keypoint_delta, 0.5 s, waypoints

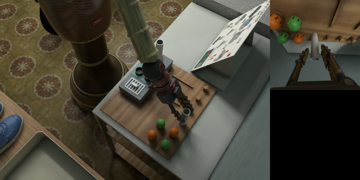R 179 952 392, 49 82 -28, 49 0 87, 49. Camera 1067, -3 88 47, 100 3 0

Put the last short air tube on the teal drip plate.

R500503499513498519492498481
